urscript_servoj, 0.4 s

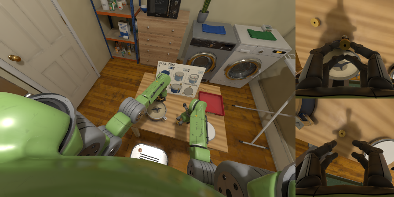R joints -2 -48 88 51 144 112 -152, 399 -187 871, 0 0 -100, 47 -88 0, 37, tips 19 -27 146, 18 27 147, -18 26 147, -18 -27 147. L joints -20 6 70 8 31 -100 150, 541 32 873, 0 -1 -100, 16 -99 1, 23, tips 18 20 146, 18 -20 147, -18 -6 143, -18 7 142. Torso joints 784. Base. Camera 98 17 1615, 49 13 -86, 26 -97 0
servoj([-0.0345, -0.8319, 1.5307, 0.8978, 2.5085, 1.9469, -2.6599]) # right
rq_move(179) # right
set_thumb([0.019, -0.027, 0.146]) # right
set_index([0.018, 0.027, 0.147]) # right
set_middle([-0.018, 0.026, 0.147]) # right
set_ring([-0.018, -0.027, 0.147]) # right
servoj([-0.3431, 0.1036, 1.2183, 0.1355, 0.5468, -1.7531, 2.6105]) # left
rq_move(208) # left
set_thumb([0.018, 0.020, 0.146]) # left
set_index([0.018, -0.020, 0.147]) # left
set_middle([-0.018, -0.006, 0.143]) # left
set_ring([-0.018, 0.007, 0.142]) # left
set_torso([0.784])
set_base([0.000, 0.000, 0.0000])

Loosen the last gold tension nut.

servoj([-0.0345, -0.8304, 1.5302, 0.8966, 2.5084, 1.9470, -2.6599]) # right
rq_move(180) # right
set_middle([-0.018, 0.027, 0.147]) # right
servoj([-0.3238, 0.0817, 1.1897, 0.2147, 0.5600, -1.7872, 2.0322]) # left
rq_move(189) # left
set_thumb([0.018, 0.026, 0.146]) # left
set_index([0.018, -0.025, 0.147]) # left
set_middle([-0.018, -0.015, 0.144]) # left
set_ring([-0.018, 0.016, 0.144]) # left
set_base([0.000, 0.000, 0.0001])
